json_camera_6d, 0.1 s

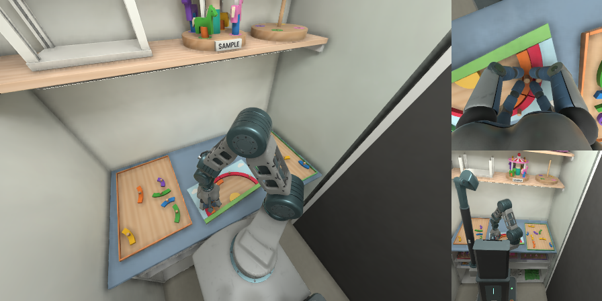R -80 265 777, 0 68 73, -83 -41 39, 23, tips 0 -21 157, 20 0 157, 0 21 157, -20 0 157. Base. Camera 784, 0 -69 -73
{"arm": {"position": [-0.080, 0.265, 0.777], "rotation": [-0.563, 0.603, -0.566, -0.827, -0.410, 0.386], "gripper": 0.023, "thumb": [0.000, -0.021, 0.157], "index": [0.020, 0.000, 0.157], "middle": [0.000, 0.021, 0.157], "ring": [-0.020, 0.000, 0.157]}, "base": [0.000, 0.000, 0.000]}

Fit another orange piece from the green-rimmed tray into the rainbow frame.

{"arm": {"position": [-0.080, 0.265, 0.776], "rotation": [-0.563, 0.603, -0.566, -0.827, -0.410, 0.386], "gripper": 0.029, "thumb": [0.000, -0.024, 0.158], "index": [0.024, 0.000, 0.157], "middle": [0.000, 0.023, 0.158], "ring": [-0.022, 0.000, 0.157]}, "base": [0.000, 0.000, 0.000]}
